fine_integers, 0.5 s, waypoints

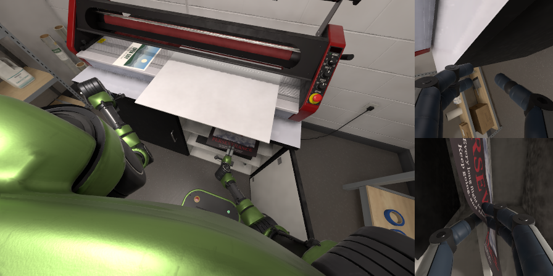R 523 2 612, 99 -2 -10, 10 0 99, 0, tips 0 -7 146, 12 4 147, -12 7 148. L 443 736 884, 49 62 -61, -38 -48 -79, 30, tips 0 24 145, 12 -23 147, -12 -23 147. Camera 93 24 1493, 44 16 -88, 34 -94 0
52257,227,61204,12906,12731,11429,0,0,-700,14636,1151,441,14737,-1152,656,14811,44314,73571,88382,-21287,7449,-3649,2952,0,2381,14536,1151,-2281,14670,-1152,-2281,14671

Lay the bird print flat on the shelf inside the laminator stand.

52482,267,60576,12913,12737,11433,3545,0,-2744,14583,1152,2652,14679,-1151,2636,14667,44308,73569,88386,-21289,7449,-3648,2936,0,2375,14524,1152,-2256,14679,-1152,-2256,14679
